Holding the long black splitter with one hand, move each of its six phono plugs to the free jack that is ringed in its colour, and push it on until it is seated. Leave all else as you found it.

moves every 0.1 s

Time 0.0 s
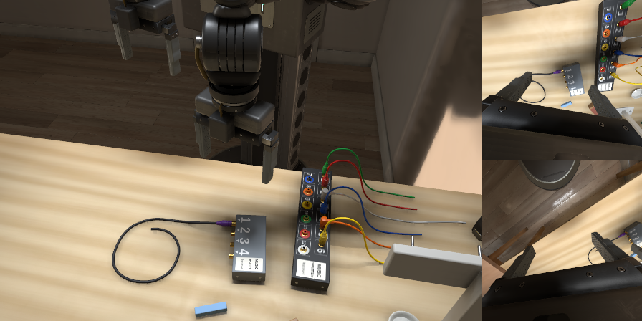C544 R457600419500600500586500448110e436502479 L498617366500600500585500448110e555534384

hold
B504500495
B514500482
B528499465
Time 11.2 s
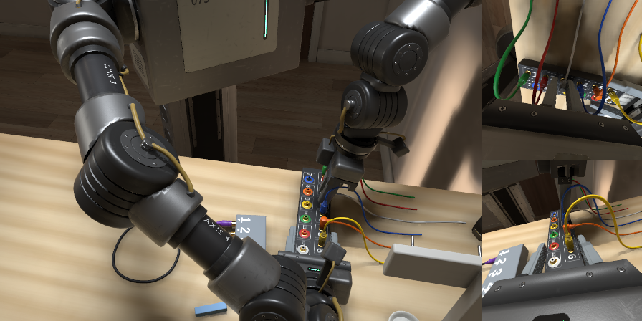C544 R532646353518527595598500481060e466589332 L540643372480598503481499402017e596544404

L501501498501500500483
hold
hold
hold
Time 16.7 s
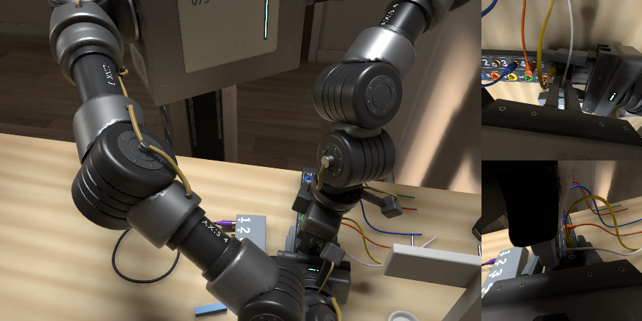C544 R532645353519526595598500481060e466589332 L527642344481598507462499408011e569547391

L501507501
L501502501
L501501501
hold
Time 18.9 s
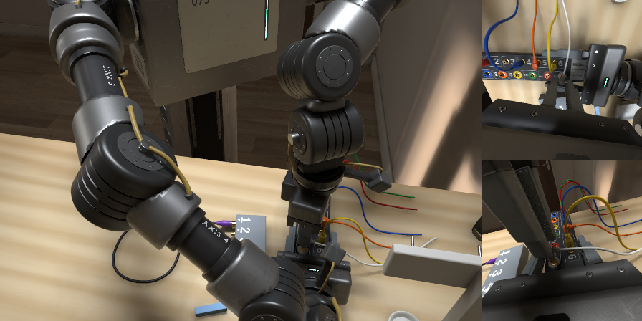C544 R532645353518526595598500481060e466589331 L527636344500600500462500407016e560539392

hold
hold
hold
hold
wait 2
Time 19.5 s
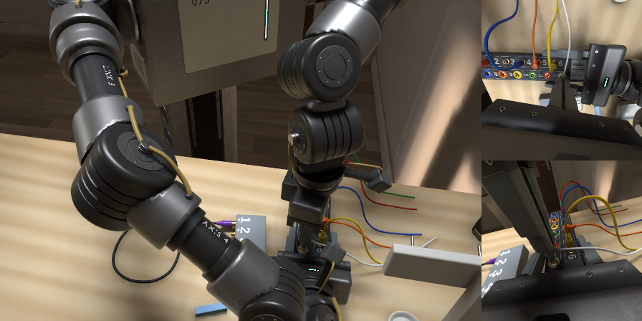C544 R532645353518526595598500481060e466589331 L527636344500600500462500407003e560539392

L499504500
L499507500
L499510499
L500512499
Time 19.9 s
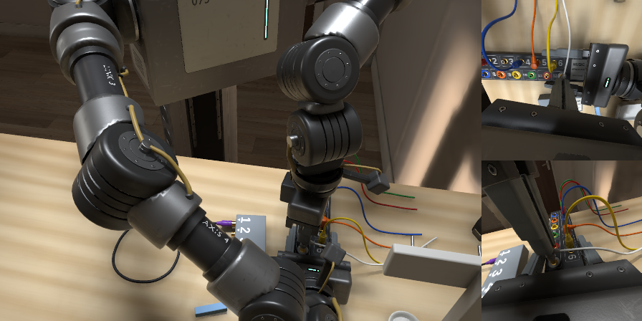C544 R532645353518526595598500481060e466589332 L527638344500600499462500407003e560540392

L500513499
L501514499
L500513499
L501514499e503514495
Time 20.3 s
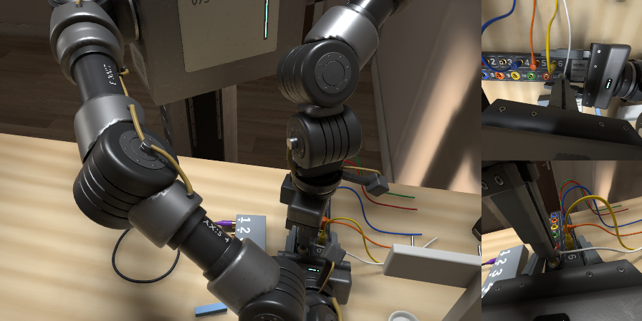C544 R532645353518526595598500481060e466589332 L527638344500600499462499407004e560541391

Le503514495
L501515499
hold
hold
L500501499
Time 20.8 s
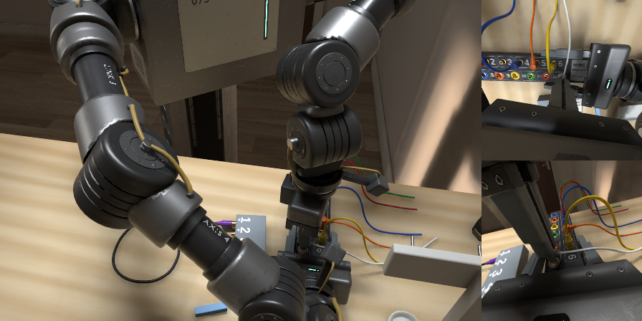C544 R532645353518526595598500481060e466589332 L527638344500600499462499407004e561542391

L499486500501500500513
L497466500501498500500
L499450502500495500500
L508452511500493500500
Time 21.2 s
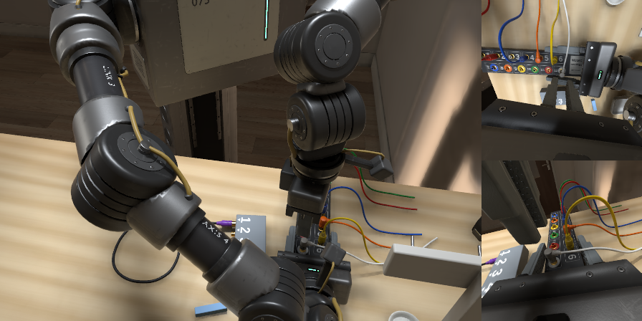C544 R532645353518526595598500481060e466589332 L526628345500600500465500406017e560536394

R500502500501500500500 L520466520500492500500e523470520
R500503500 L528491526501492500500e534485516
R500504500 L529515526501493500500e536501509
R501505500500500500500 L519538517501493500500
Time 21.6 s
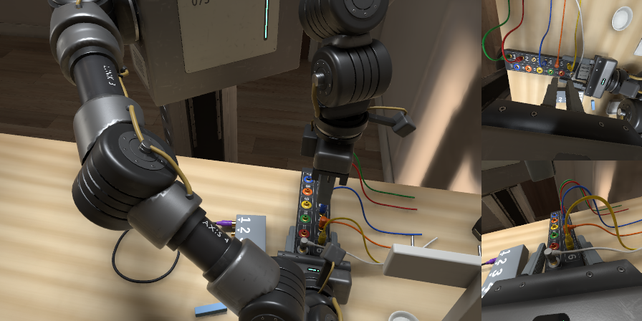C544 R532645353518526595598500481060e466589332 L535622354500600500475500403017e571529400

L508549507500493500500
R500506500 L501550501
L500543499500498500500
L501530499
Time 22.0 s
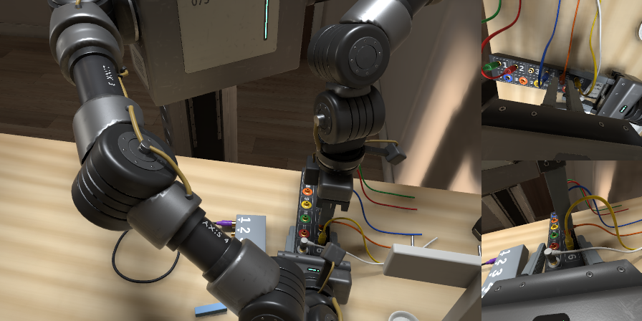C544 R532645353518526595598500481060e466589332 L537640355500600500481500402017e575541395

L500518499
L501508499
hold
hold
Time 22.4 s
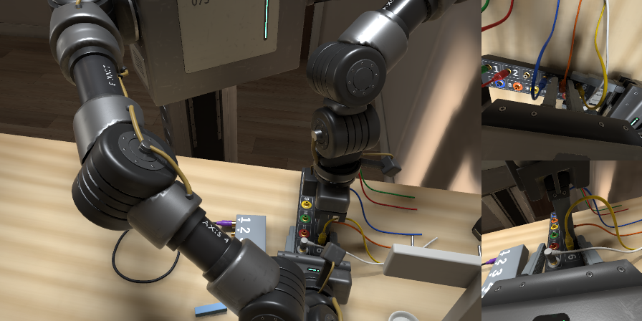C544 R532645353518526595598500481060e466589332 L537644356500600500481500402017e576544394

L500500499500500500484
hold
hold
hold
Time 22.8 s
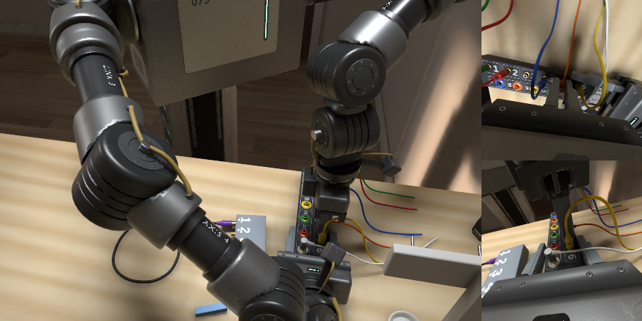C544 R532645353518526595598500481060e466589332 L537644355500600500481500402011e575544394

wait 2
L501499500
L501497500
L501495500
L501493500
L501491500
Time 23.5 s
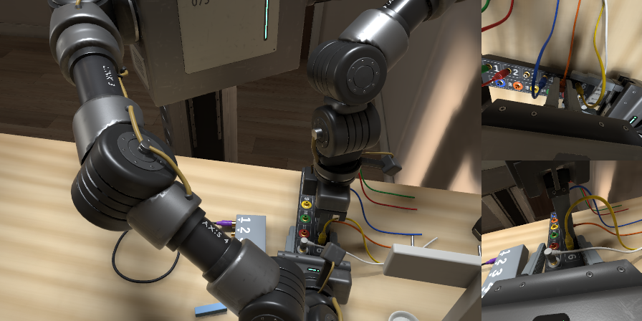C544 R532645353518526595598500481060e466589331 L537643355500600500481500402011e576544394

L501490500
hold
R500506500500500500500
L500501499
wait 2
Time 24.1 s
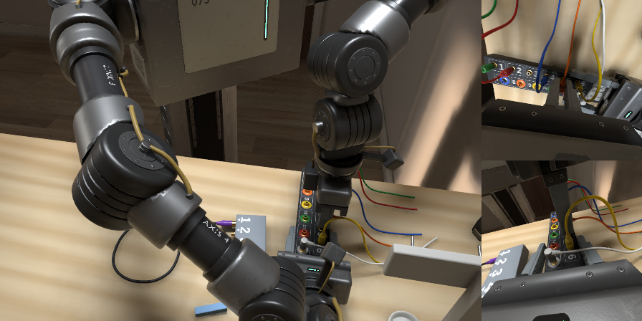C544 R532645353518526595598500481060e466589332 L537641356500600500481500402011e576542395

hold
hold
L501501498
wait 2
L500501498
hold
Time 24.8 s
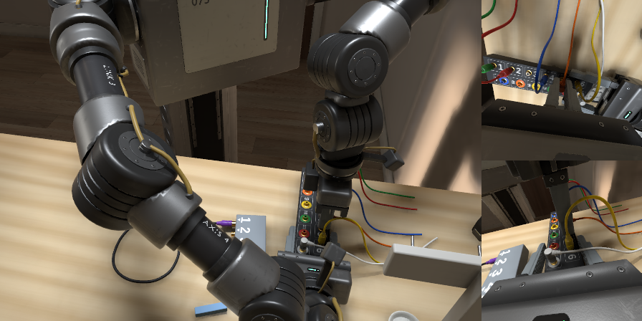C544 R532645353518526595598500481060e466589332 L537641355500600500481500402011e576542394

L500501499
hold
L501494499
R500505500 L501481499e498484506
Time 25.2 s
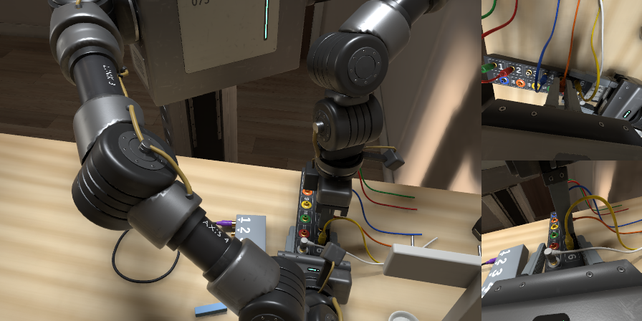C544 R532645353518526595598500481060e466589332 L537639355500600500481500402011e575542395

L500467499500502500500
R500504500 L500456499501507500500
L499454506501510500500
R500503500 L498458518501512500500
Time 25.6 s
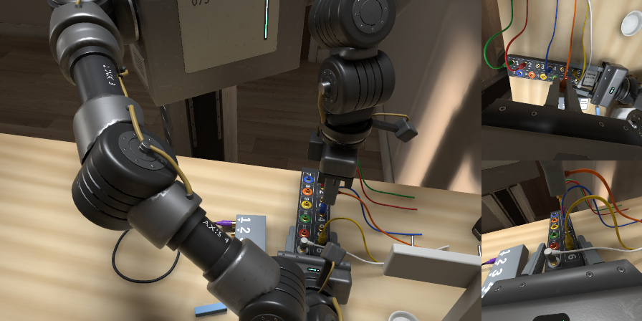C544 R532645353518526595598500482060e466589332 L536623356500600500472500404011e574531399

L496471533500512500500
R500502500 L495486544500512500500e514479520
L495504545501512500500
L495522539501512500500
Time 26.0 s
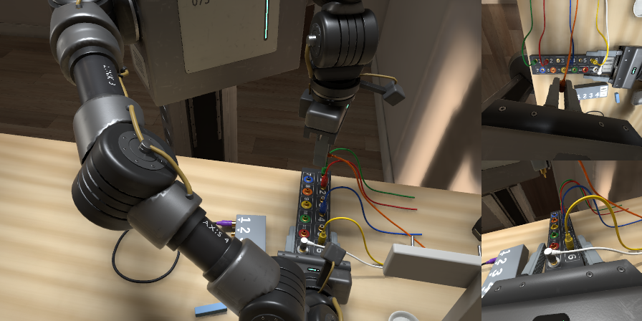C544 R532645353518526595598500482060e466589331 L534619372501600500457500410011e579523407

L497536526501509501500
L499544512
L500542504
L500534501e496522486
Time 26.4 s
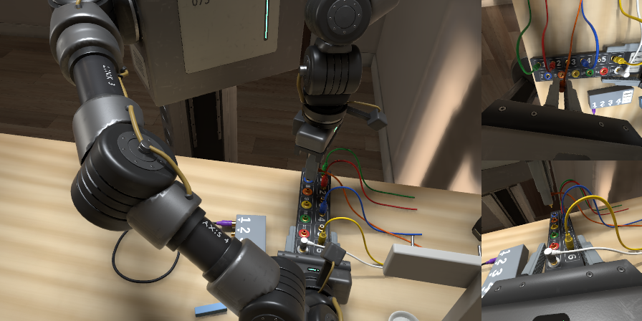C544 R532645353518526595598500481060e466588331 L534635377500600500452500412011e581532402

L499523500
L500514500
L500507499
hold
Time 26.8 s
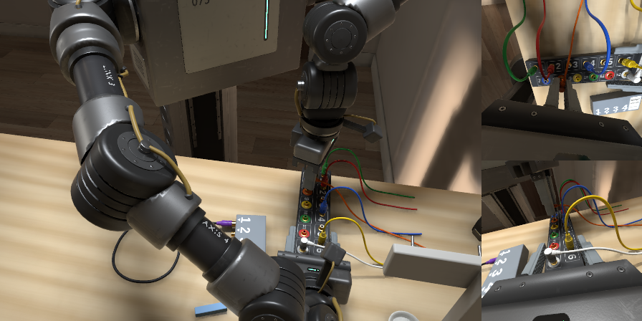C544 R532645353518526595598500481060e466588331 L534640377500600500452500412011e581536399

L500501500
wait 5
L500499500
hold
hold
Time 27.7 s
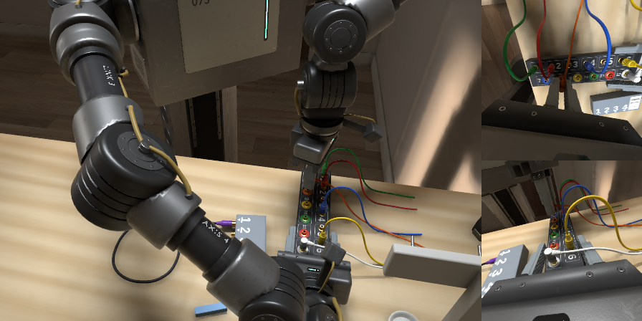C544 R532645353518526595598500481060e466589331 L533640377500600500452500412011e581536399

hold
L500501500500501500500
L499502500
L499506500
L499509500
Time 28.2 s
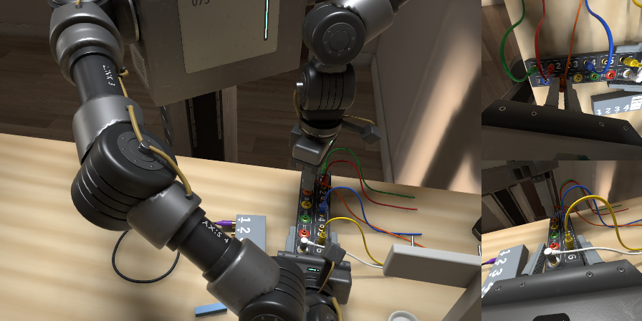C544 R532645353518526595598500481060e466589331 L533641378500600500451500413011e580537399

L500513500
L500515500
L500514500
L501512499
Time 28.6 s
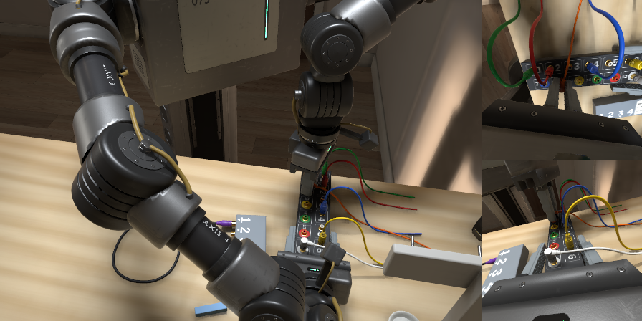C544 R532645353518526595598500481060e466589331 L533644377500600500451500413011e580540397

L501504500
L500499500
L500498500
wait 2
L500498500500500500510
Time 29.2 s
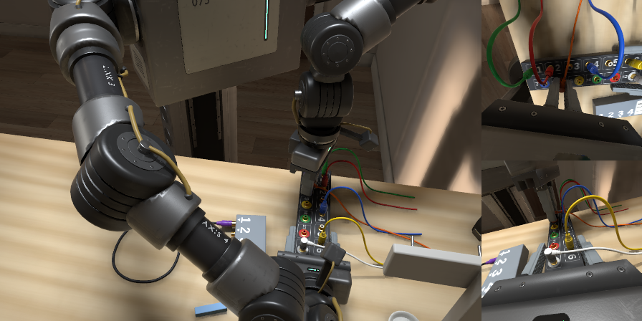C544 R532645353518526595598500481060e465588331 L533644377500600500451500413011e580540397

L500498500500500500506
hold
hold
L500493500
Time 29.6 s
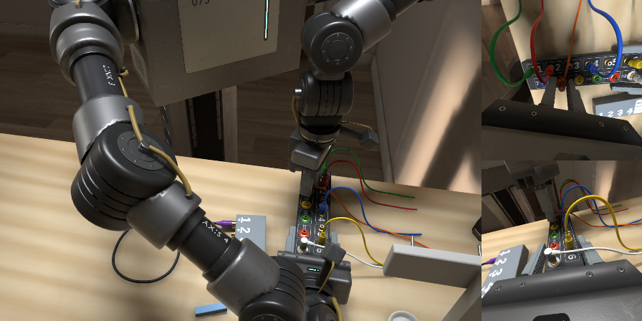C544 R532645353518526595598500481060e466588331 L533644378500600500451500413021e580539398

L499479500
R500503500 L498463500500497500500
R500504500 L498451501500491500500e499464520
R500506500500500500500 L507454503501486500500
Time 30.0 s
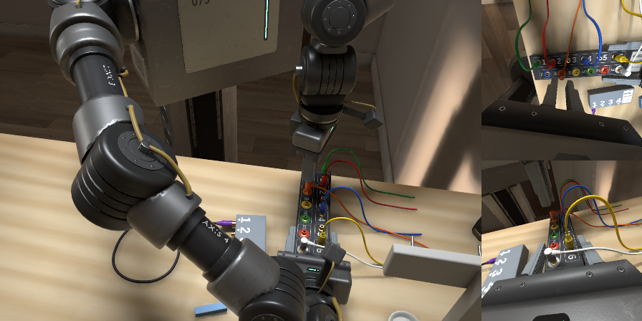C544 R532645353518526595598500481060e466589332 L532631378500600500455500411017e581530402

R501508500 L523469506501484500500
R501509500 L530499506501484500500
R501510500 L524529503500484500500
R501511499 L511548501501488500500
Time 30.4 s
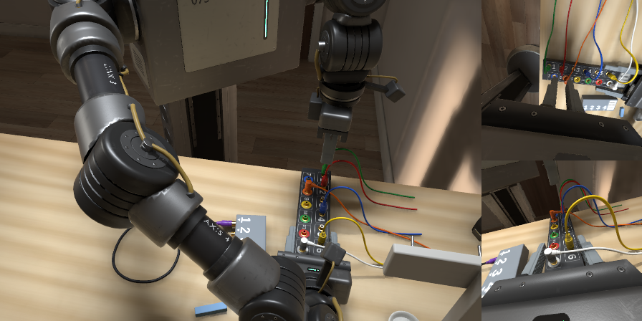C544 R532646353518527595598500482060e466589332 L541627380500600500475500403017e588529407

R501512499 L504549499501493500500e501533481
L501538498
R501512499500500500500 L501524497
L501514497
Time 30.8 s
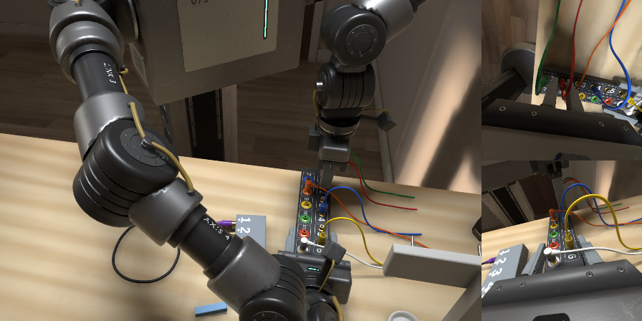C544 R532646353518528594598500481060e466588332 L541643381500600500481500402017e588539401

hold
hold
hold
L501501498500500500483
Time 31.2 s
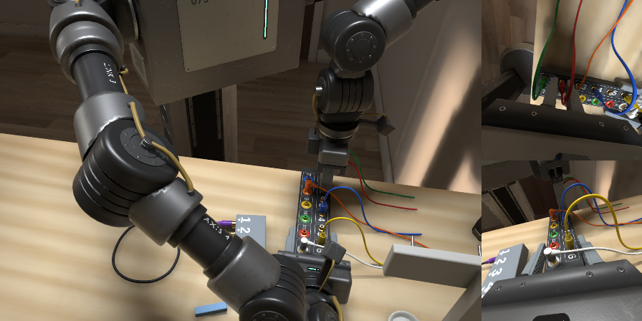C544 R532646353518528594598500481060e466588332 L541644381500600500481500402017e588540401

hold
hold
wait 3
L501499499
L501497499
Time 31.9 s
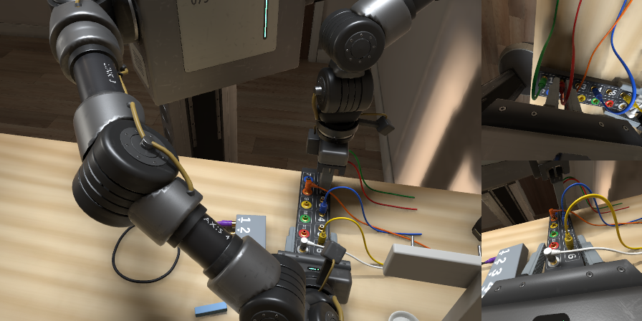C544 R532646353518529594598500482060e466588332 L541644380500600500481500402011e588540401

L500495499
L500493499
L500491499
L501491499502500500500
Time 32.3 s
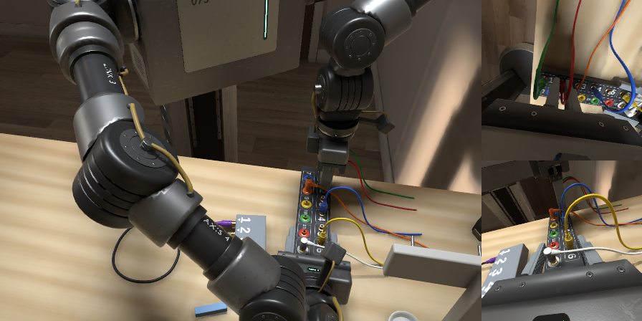C544 R532646353518528594598500482060e466588332 L541643380501600500481500402011e588539401

R501511500 L501493499
hold
hold
L501497500
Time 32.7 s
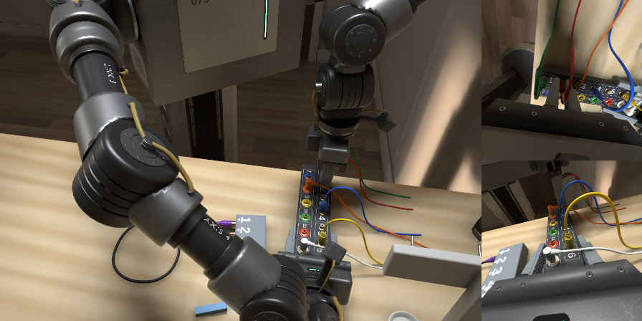C544 R532646352518529594598500482060e466588332 L541642380501600501481501402011e588539401

L501497500
L501500500
L501504500499500501500
R501509501 L501507501
R501505501503500500500 L501506500
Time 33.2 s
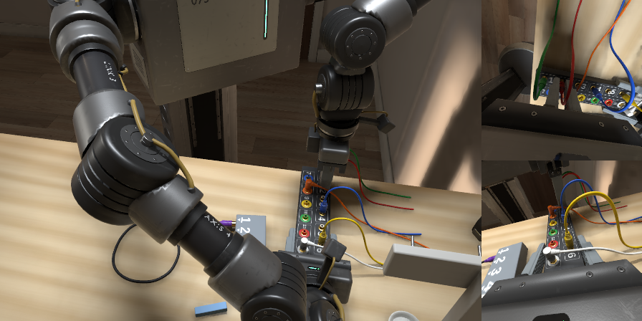C544 R532647353517532593598500482060e467587332 L541643380500600499481499402011e589540401

R500501501504500499511
R500498501504500499500 L500501500
R500495501502500500500
R500491501497500501500
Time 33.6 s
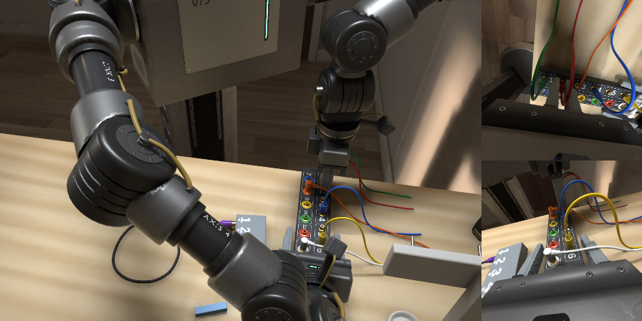C544 R532646353517533593598500481071e466585331 L541644380500600500481500402011e589540401

R501491505492500501500
R503495513490500501500
R504500520492500501500
R504503521
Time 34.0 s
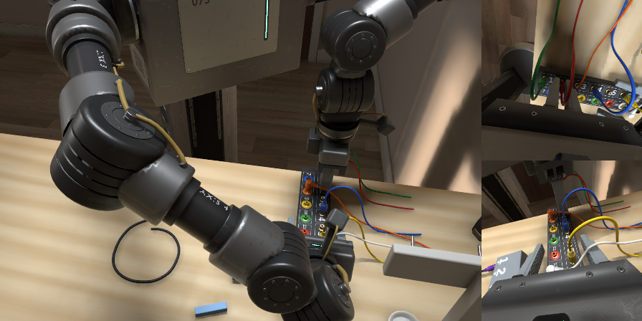C544 R533645358517543588598500481071e464577330 L541644380500600500481500402011e589540401

R502504515
R501503507
hold
hold
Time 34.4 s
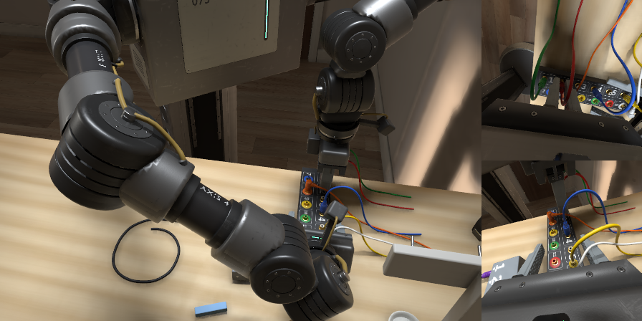C544 R534645360517544588598500481071e464577330 L541644380500600500481500402011e589540401

R500501501500500500460
R500501501501500500460
R500500501501500500460
R500500501501500500460
R500501501501500500490
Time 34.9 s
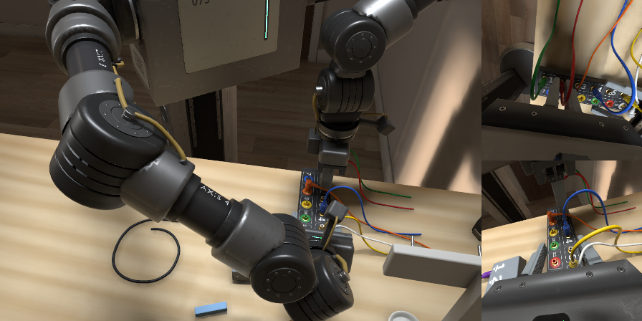C544 R534645360517544588598500481060e464577330 L541644380500600501481501402011e588540401

R500501501501500500490
R500502501501500500490
R500504500502500500500 L500500499
R500507500503500500500
R501510500504500499500 L500501499
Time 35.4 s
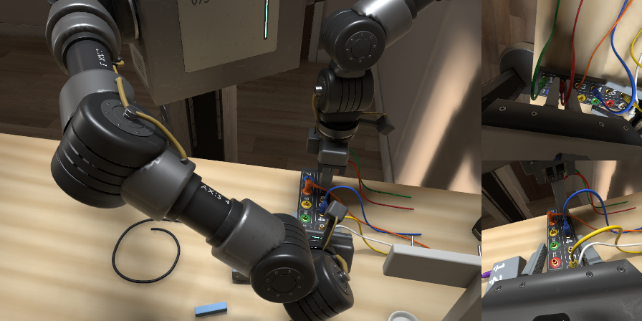C544 R534645360517544588598500482060e464577330 L541644380500600500481500402011e588540401

R501513500505500499500 L501501498
R501516500
R501517500506500499500 L501502498
hold
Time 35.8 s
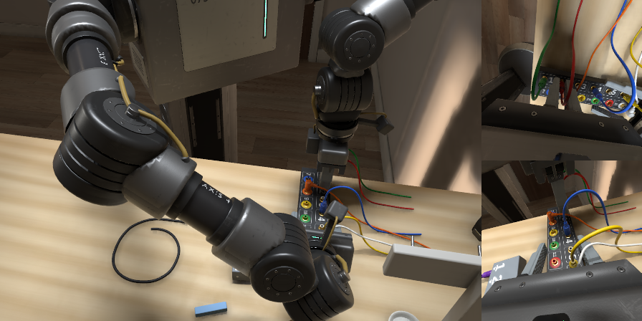C544 R533645360517544588598500482060e465577330 L541644381501600499481499402011e589541401

hold
R501517500505500499500 L501499498
L501497498
R501517499 L501495498
R501517499505500499500 L501493498
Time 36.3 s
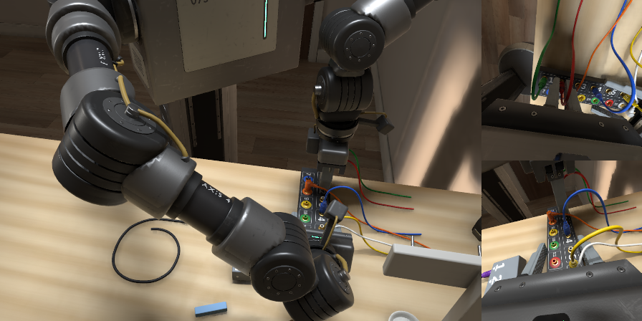C544 R533646360516545588598500482060e465577330 L541644381500600499481500402011e589541401

L501492498
L501492498502500500500
hold
hold
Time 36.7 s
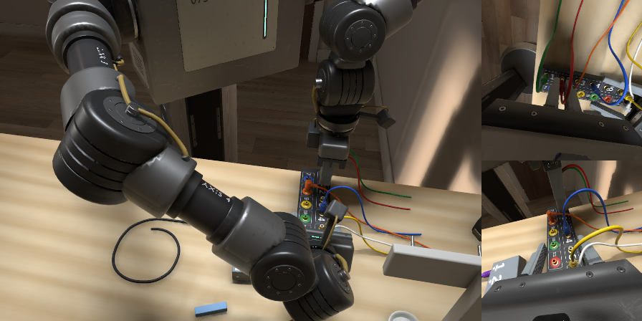C544 R533646360516545588598500482060e465577330 L541640381500600500481501402011e588538402

hold
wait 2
L502502496
L503503495
L504503494
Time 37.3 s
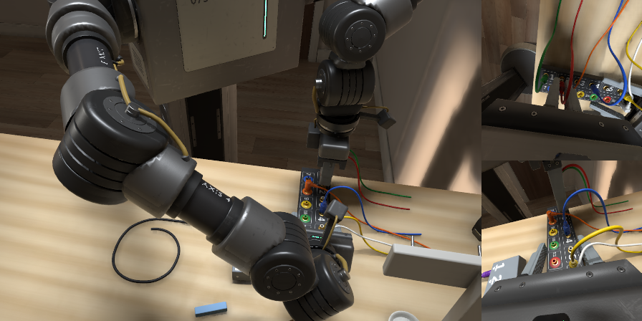C544 R533646360516545588598500482060e465577330 L541641380501600501481501402011e588538402

hold
hold
hold
R501512500504500500511 L501487496
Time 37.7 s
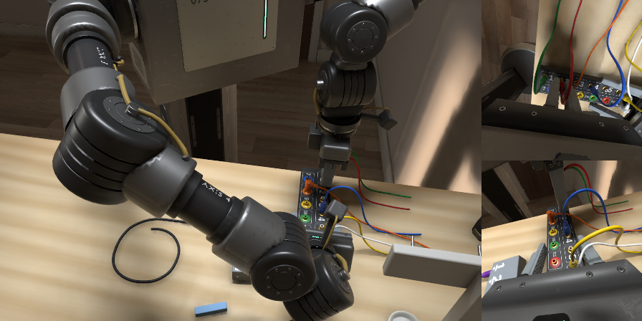C544 R533646360516545588598500482060e465577330 L542641380501600501481501402011e589539402

R501507500502500500500 L501472496500500500500e499475513
R500503500 L501455496e499463521
R500499500502500500500 L499449495e497463522
R499496495503500499500 L492455481500500500500e488472512
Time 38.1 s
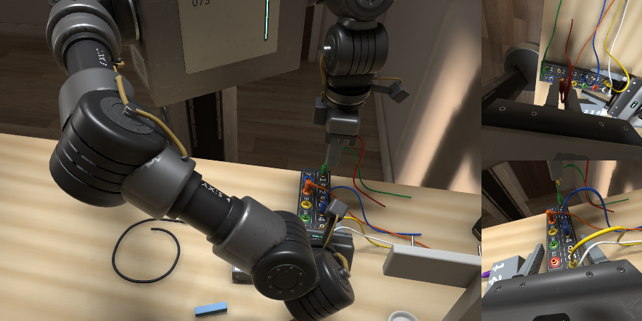C544 R534646360516546587598501481071e464576330 L542623378500600500482500402011e588527408

R498494489504500499500 L483469466e475485497
R496495481507500498500 L476486453e464498483
R495498478511500498500 L475498448e459507477
R497501484515500497500 L477512450e461517474
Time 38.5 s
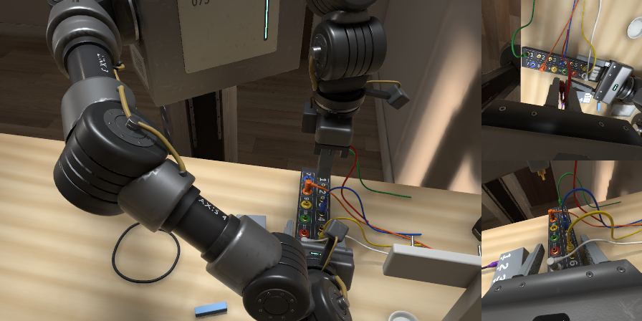C544 R532644353518536591598500481071e464580330 L533618361501600501481501402011e576525404

R499504494516500497460 L481525458e467524475
R500504500511500497460 L488539474e481530477
R500502501505500499460 L495548489e494532481
R500500501501500500460 L499545499
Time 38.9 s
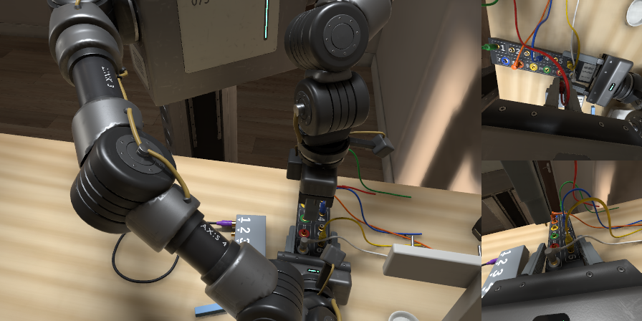C544 R532645353518524595598500481060e465589331 L529633351501600501481501402011e566535395

R500501501500500500490 L501534501
R500502501500500500490 L500520501
R500502501500500500490 L500512501
R500503501
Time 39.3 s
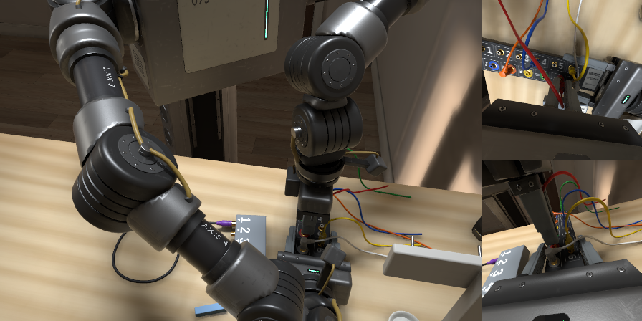C544 R532645353518524595598500482060e466589332 L529640352501600500481500402011e567541392

hold
L500501500
hold
hold
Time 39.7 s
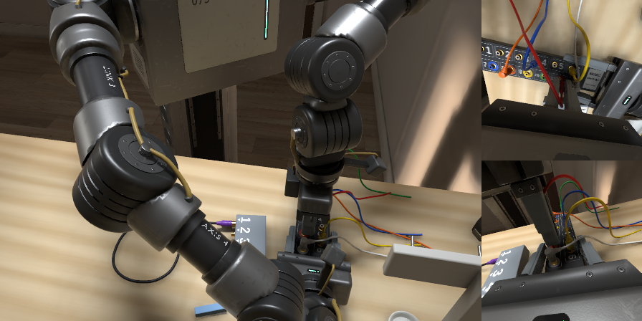C544 R532645353518524595598500482060e466590332 L529640352501600500481500402011e567542392

hold
hold
hold
hold
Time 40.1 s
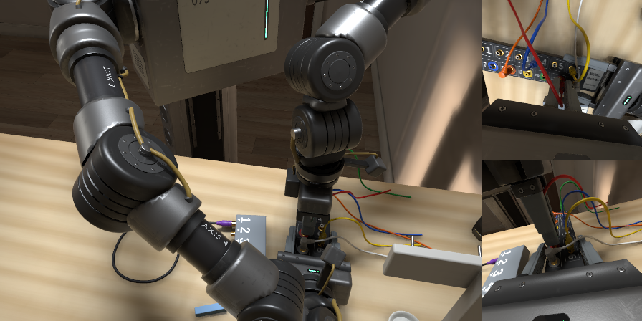C544 R532645353518524595598500482060e466590332 L529640352501600500481500402011e567542392

L499499501
L499499502
L499499502
hold
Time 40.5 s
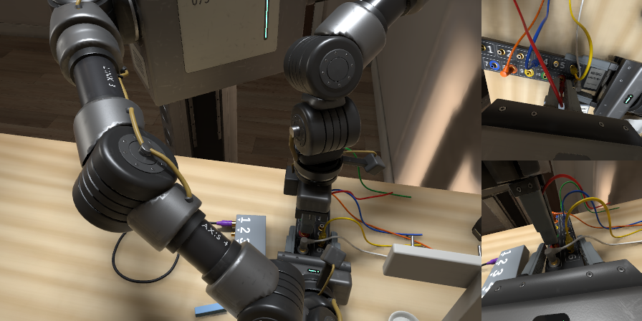C544 R532645353518524595598500482060e466590332 L529640352501600500481500402011e567541392

hold
L500500500
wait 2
L500504500
L500509500500500501500
L500514500
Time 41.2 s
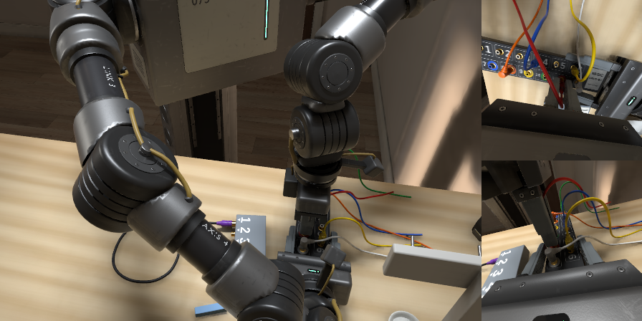C544 R532645353518524595598500482060e466590332 L528642353500600500481500402011e567542392

L500516500
L500513500
L500512500
L500504500
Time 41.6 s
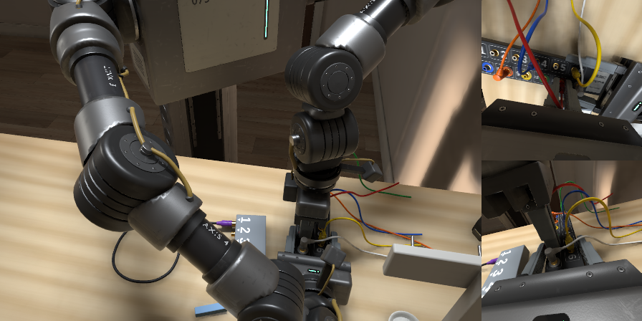C544 R532645353518524595598500482060e466590332 L528644353500600500481500402011e568545391

L500500500
L500499500
hold
hold
